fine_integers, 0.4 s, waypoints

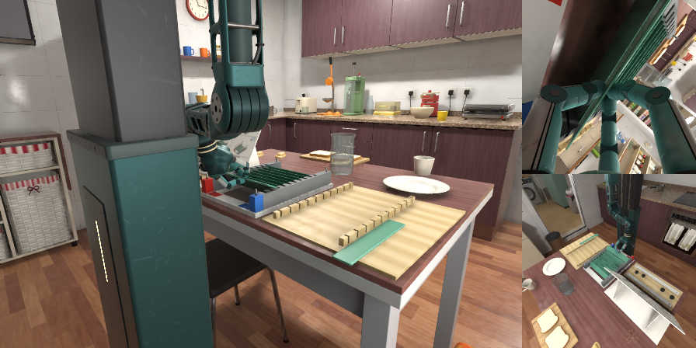R 281 245 80, 82 4 -57, 57 2 82, 1, tips 0 -13 150, 6 3 147, -6 3 147. Base. Camera -252 -448 322, 64 73 -26, 75 -66 -2
28085,24547,7996,16103,16827,8876,68,0,-1294,15034,560,323,14690,-564,326,14718,0,0,0

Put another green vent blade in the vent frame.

27520,24513,10196,16822,17538,8005,637,0,678,13894,-1244,-779,13291,1281,-733,13246,0,-3,13
